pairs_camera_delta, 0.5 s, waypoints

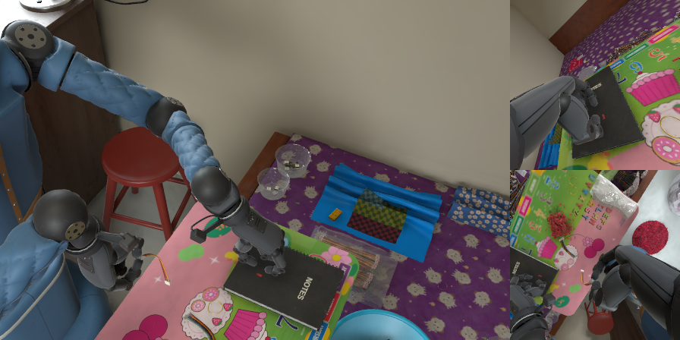R -197 146 954, 45 -9 89, -34 90 26, 0, tips 17 38 107, 25 55 109, 6 45 63, -14 43 56. L 14 197 1141, 0 71 71, -96 -19 19, 8, tips 17 -29 107, 25 -63 109, 6 -44 74, -13 -40 67. Camera 1254, 4 -69 -72

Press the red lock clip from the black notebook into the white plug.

R: thumb thumb_x=+1 thumb_y=+6 thumb_z=-4 index index_x=+0 index_y=-8 index_z=-5 middle middle_x=+0 middle_y=+0 middle_z=+0 ring ring_x=+0 ring_y=+0 ring_z=+0 | L: position x=-1 y=+14 z=+14 rotation rx=+0.0 ry=+0.3 rz=+0.4 thumb thumb_x=+0 thumb_y=+0 thumb_z=+0 index index_x=-1 index_y=+0 index_z=+0 middle middle_x=+0 middle_y=+0 middle_z=+0 ring ring_x=+0 ring_y=+0 ring_z=+0
